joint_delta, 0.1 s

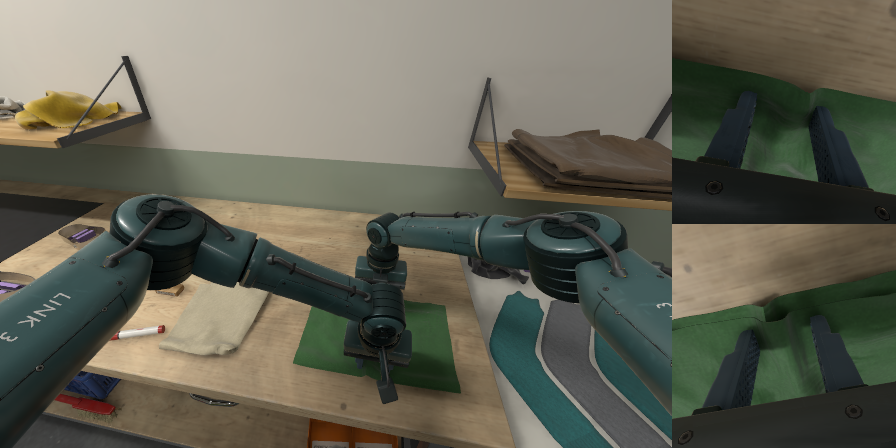R joints 85 11 -115 55 104 -68 -128, 560 -100 668, -6 0 -100, -18 -98 1, 41. L joints 89 -3 -118 87 80 -61 84, 407 -74 669, 15 -3 -99, 20 98 0, 42. Torso joints 502. Base. Head 0 34. Camera 117 0 1202, 83 0 -56, 0 -100 0

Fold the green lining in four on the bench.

R498499499497500499498499 L498498498497501498499499 B500500500
